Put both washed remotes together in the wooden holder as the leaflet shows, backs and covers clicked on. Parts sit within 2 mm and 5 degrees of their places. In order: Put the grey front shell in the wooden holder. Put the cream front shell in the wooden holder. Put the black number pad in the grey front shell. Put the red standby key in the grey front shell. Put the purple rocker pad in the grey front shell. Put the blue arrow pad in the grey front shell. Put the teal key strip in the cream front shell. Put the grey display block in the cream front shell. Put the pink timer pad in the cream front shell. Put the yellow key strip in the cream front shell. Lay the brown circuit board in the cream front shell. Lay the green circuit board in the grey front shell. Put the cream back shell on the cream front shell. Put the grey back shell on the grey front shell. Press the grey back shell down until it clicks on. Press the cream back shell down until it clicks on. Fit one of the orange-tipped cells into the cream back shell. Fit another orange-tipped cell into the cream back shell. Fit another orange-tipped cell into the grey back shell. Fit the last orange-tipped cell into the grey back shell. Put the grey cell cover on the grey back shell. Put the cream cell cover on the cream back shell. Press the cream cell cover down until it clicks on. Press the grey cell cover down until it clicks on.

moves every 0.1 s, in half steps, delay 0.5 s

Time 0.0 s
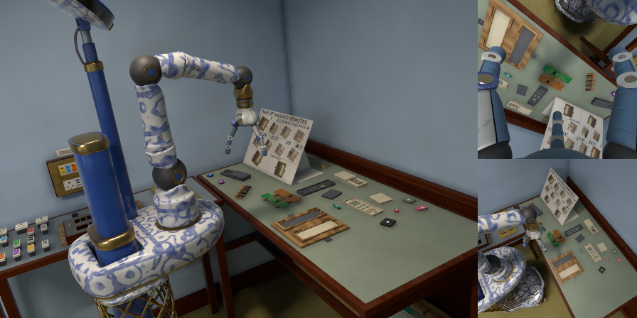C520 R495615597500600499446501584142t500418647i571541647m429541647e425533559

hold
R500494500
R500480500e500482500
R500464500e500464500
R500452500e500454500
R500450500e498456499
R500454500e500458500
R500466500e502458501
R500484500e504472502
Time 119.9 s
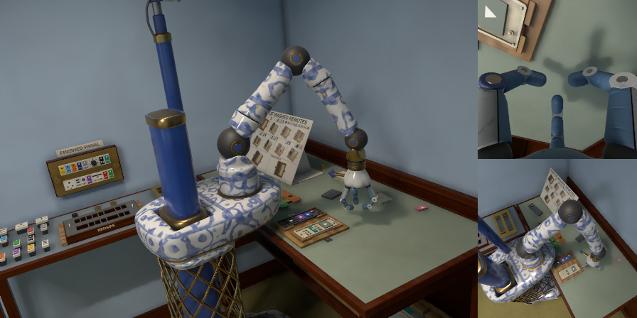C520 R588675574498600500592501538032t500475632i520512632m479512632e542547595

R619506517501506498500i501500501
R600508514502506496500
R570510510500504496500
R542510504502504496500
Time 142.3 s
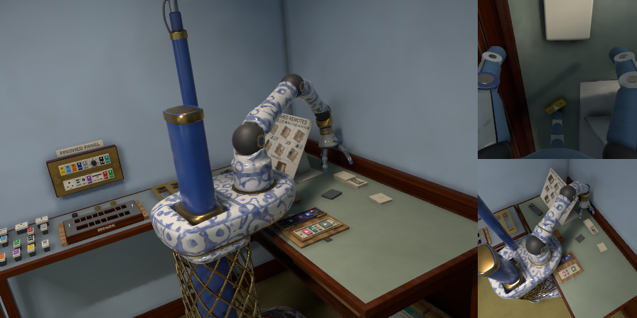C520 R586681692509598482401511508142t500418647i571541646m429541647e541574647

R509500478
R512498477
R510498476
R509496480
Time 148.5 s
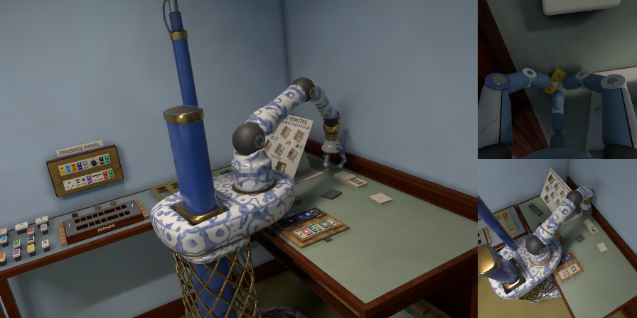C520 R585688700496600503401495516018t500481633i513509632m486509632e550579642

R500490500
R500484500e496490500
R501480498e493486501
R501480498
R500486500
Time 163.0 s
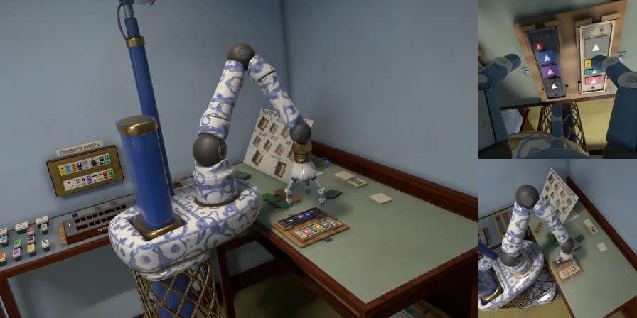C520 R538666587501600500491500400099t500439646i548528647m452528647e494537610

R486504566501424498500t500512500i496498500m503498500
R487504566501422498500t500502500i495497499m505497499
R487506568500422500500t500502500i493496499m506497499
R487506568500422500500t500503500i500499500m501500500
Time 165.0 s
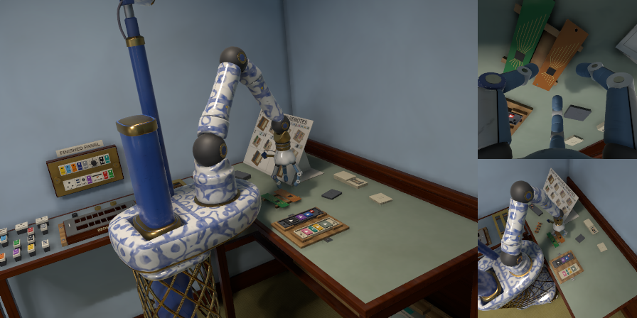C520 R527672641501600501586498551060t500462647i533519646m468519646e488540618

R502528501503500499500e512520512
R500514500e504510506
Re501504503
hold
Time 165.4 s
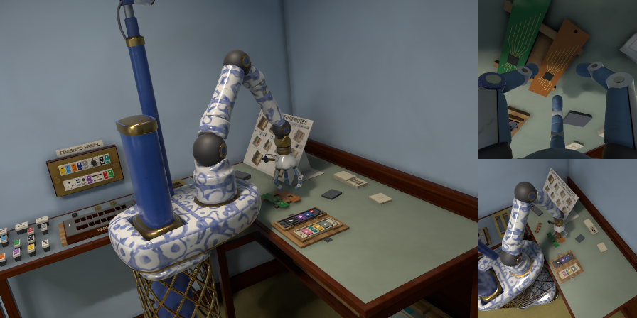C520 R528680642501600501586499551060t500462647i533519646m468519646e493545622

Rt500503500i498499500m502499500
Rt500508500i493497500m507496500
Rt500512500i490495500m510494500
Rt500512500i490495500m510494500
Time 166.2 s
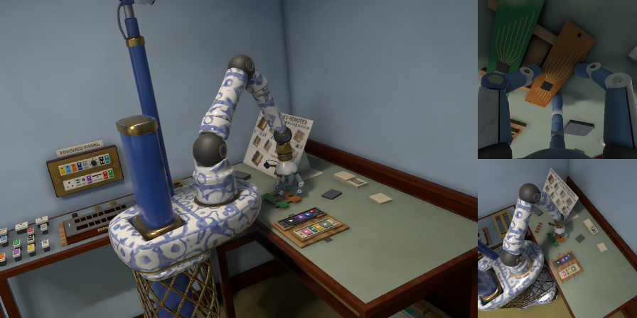C520 R529684642502600502586498551049t500468647i528517647m472517647e494548624

Rt500509498
hold
hold
R502500501
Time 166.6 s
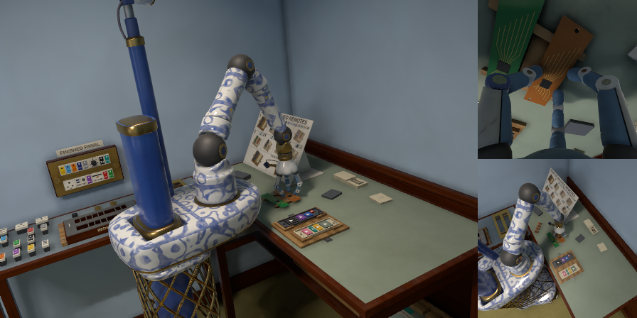C520 R529684642501600502586498551035t500468647i519512647m481512647e494548624

hold
R500498500
R500496500
R500496500
R500494500
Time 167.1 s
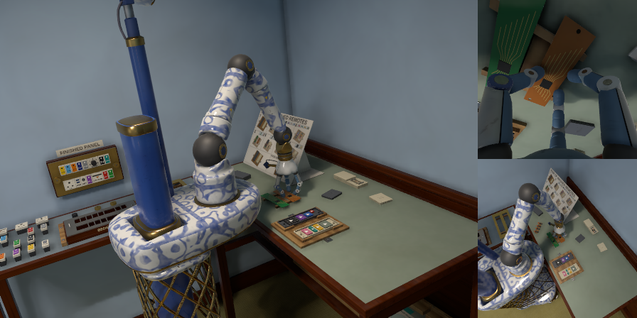C520 R529684642501600501586498551036t500471647i519514646m480514646e494548624

R500490500
R500484500
R500482500
R500482500
hold
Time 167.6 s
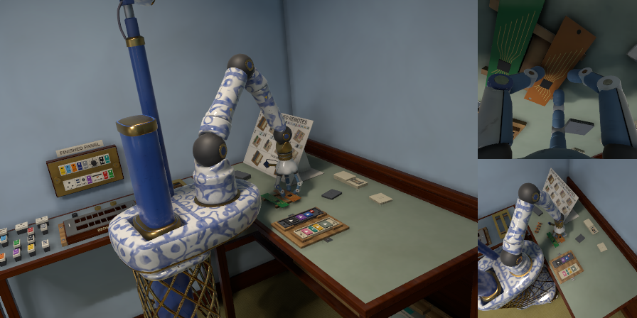C520 R529683642502600502586498551036t500471647i519514646m480514646e494547623

R500496500
hold
hold
R500488494500496500500
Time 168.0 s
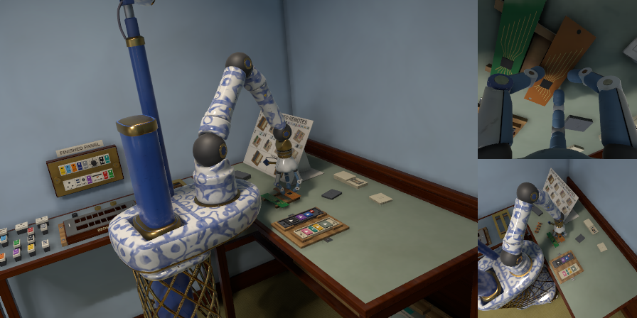C520 R529680642502600502586498551036t500471647i519514646m480514646e492545622

R502476486500488500500
R505470461498474499500
R510470435498460499500
R518480406497446501500
R522490381497434501500
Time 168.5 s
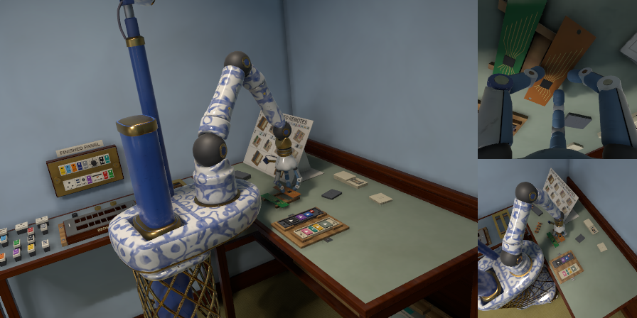C520 R529679642502600502586498551036t500471647i519514646m480514646e491544621

R523498369497428501500
R524498365498428499500
R524500365498428499500
R523500362496426500500
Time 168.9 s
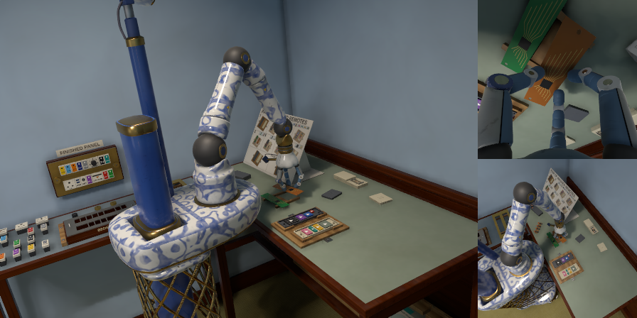C520 R530673632502600502572498569036t500471647i519514646m480514646e494538611

R524500365496426500500
R523502373497430501500
R520512389497440501500
R516522411498452499500
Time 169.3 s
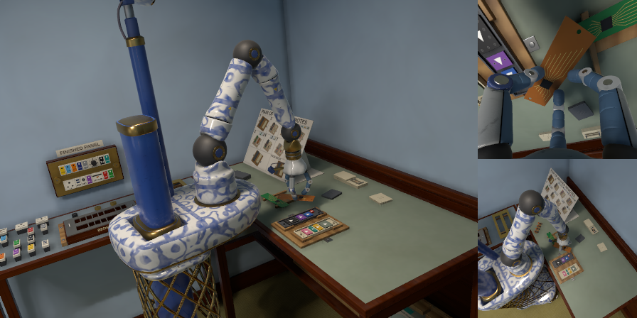C520 R535672605501600502529498596036t500471647i519514646m480514646e505534590

R511524444498468499500
R504520469498482499500
R501510487498492499500
R502502496
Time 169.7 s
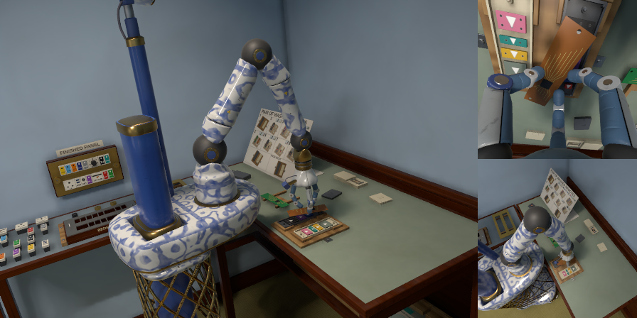C520 R540673577500600501477499597036t500471647i519514646m480514646e510534570

hold
R500500500
hold
R502504501
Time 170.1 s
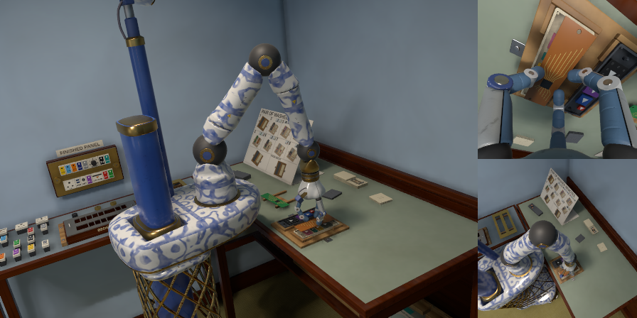C520 R542677566500600501457500590036t500471647i519514646m480514646e514537564

R504506502
R505508504500498500500
R503508503
R501508503
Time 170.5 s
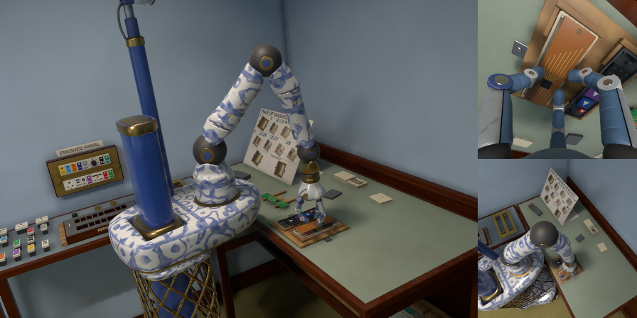C520 R542677566501600500457500590036t500471647i519514646m480514646e514537564

R502504501
R502502501
hold
R500502500
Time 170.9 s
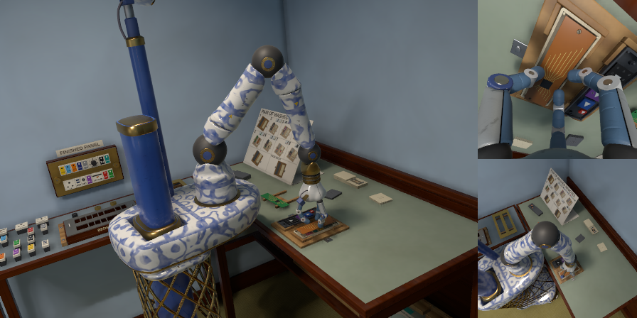C520 R543679567501600500456500590036t500471647i520514646m480514646e516539565

R500502500
R500502500
R500502500t500507499
R500502500t500505499i502498500m499498499
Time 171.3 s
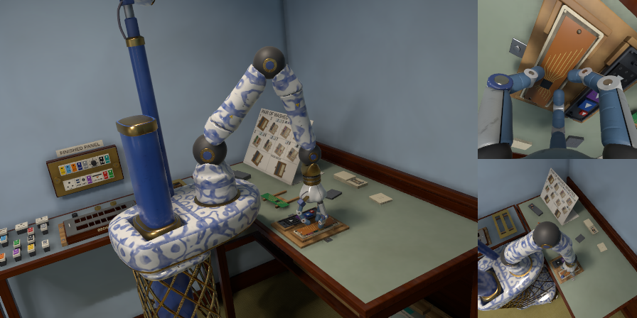C520 R543680567501600500456500590036t500471647i520514646m480514646e516539565

Rt500500499i505500500m495500500
Rt500497499i508502501m492501500
Ri508502501m492502501
Rt500497500
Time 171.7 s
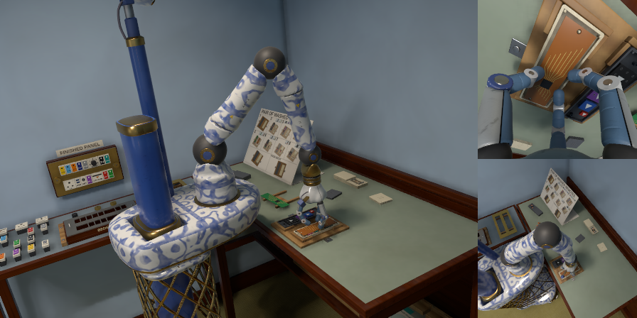C520 R543680567501600500456500590036t500471647i520514646m480514646e517540565

Rt500499500
hold
Rm501500500
Rm501500500
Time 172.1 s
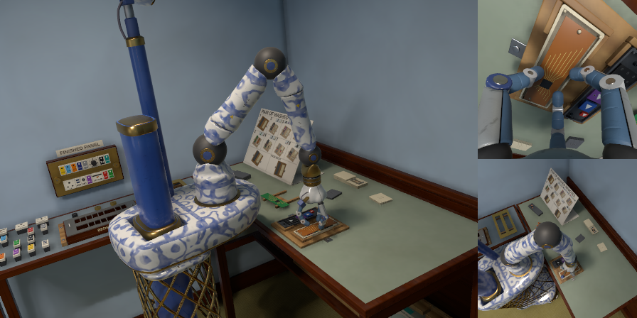C520 R543681567501600500456500590045t500469646i526515646m474515646e517540565

hold
R500498500i501500501
R499486502500502500500
R498472506500504500500t500497500i503502500m497501500
R491460516500514500500
R484458532500528500500
R473468565500546500500
R461484594502560501500
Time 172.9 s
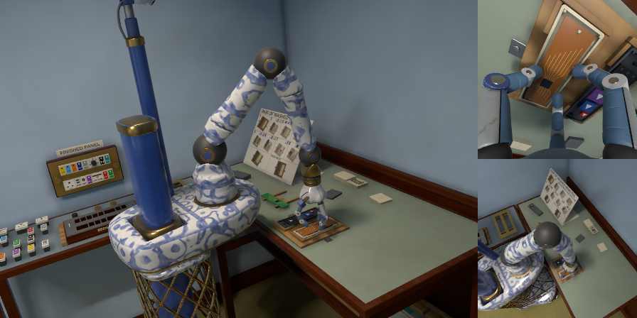C520 R543680567501600500456500590048t500468646i528516647m473516647e516539565

R450494614502572501500
R446498623502578501500
R444500628502580501500
R444500628503580499500
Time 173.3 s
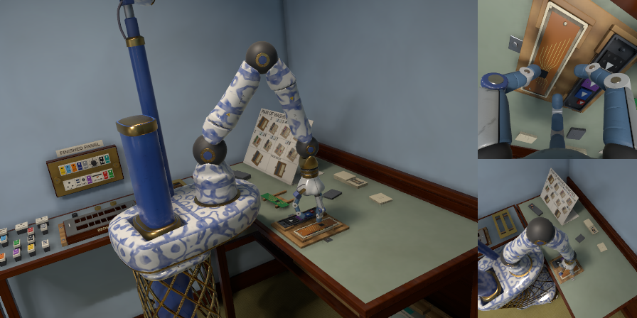C520 R541672572501600500470500595054t500465646i531518647m470517647e508533571

R445500626503578499500e438506596
R446500623504576502500e435510588
R453502606504566502500e445514570
R463506584504554502500
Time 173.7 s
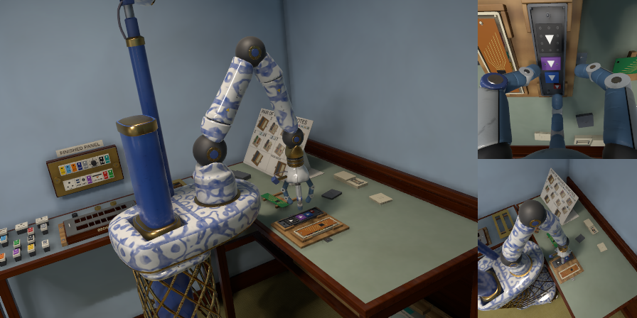C520 R530671596501600500522500597054t500465646i531518647m470517647e500531591

R476508557502536501500
R486508533502522501500
R494504515
hold
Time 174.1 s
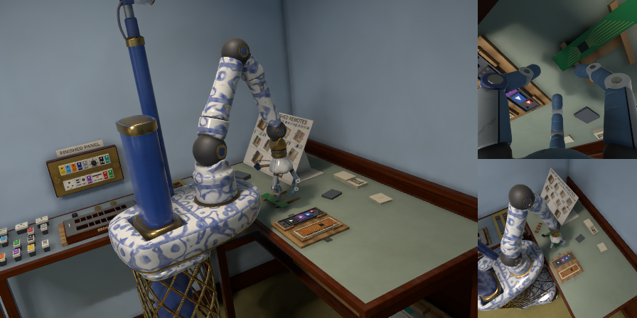C520 R519671623501600500571499570054t500465646i531518647m470517647e487533609

R500500500500500500500
hold
hold
R502510501
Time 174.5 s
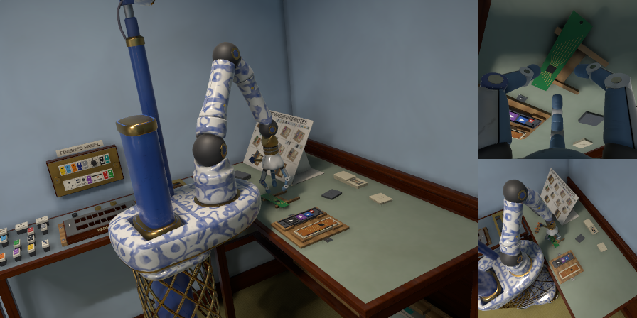C520 R514673633501600500586499551054t500465646i531518647m470517647e483536615

R504524502
R506540502
R506550502503500499500
R502542501
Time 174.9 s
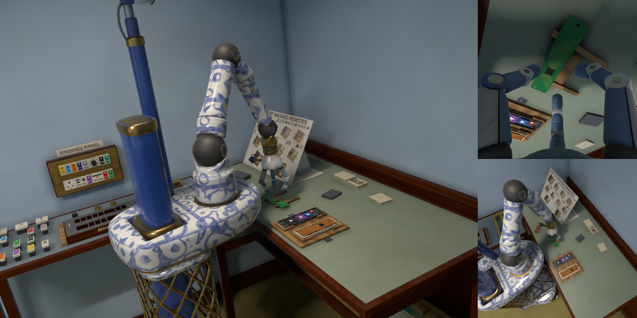C520 R514673634501600500586499551054t500465646i531518647m470517647e483536615

R500528500
R500514500
R500504500
hold
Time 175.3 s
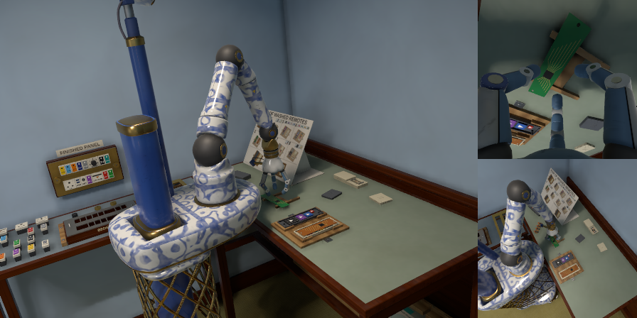C520 R515679634501600500586499551054t500465646i531518647m470517647e489541619

Rt500502500i498498500m502499500
Rt500508500i493496500m507496500
Rt500511500i490494500m510494500
Rt500503500i490494500m510494500
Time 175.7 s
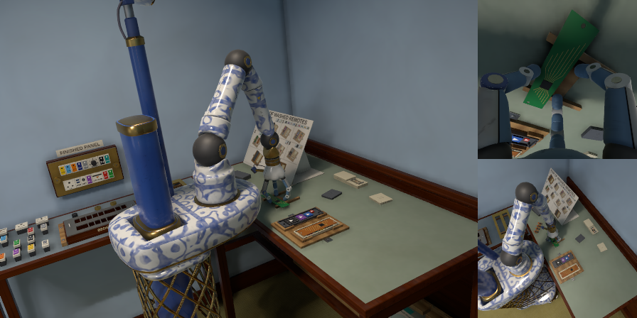C520 R515685634502600501586498551054t500465646i531518647m470517647e493543620

Rt500497500i489493500m511493500
Rt500503499i494495499m506495499
Rt500508498i497497497m503497497
hold
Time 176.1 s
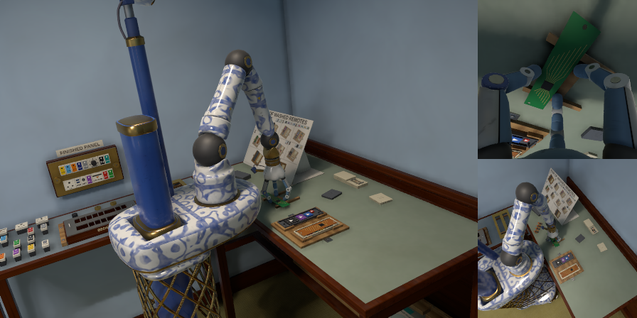C520 R515684634502600502586498551047t500468647i528516647m473516647e493543620

Rt500509498i499498498m501497498
hold
hold
hold
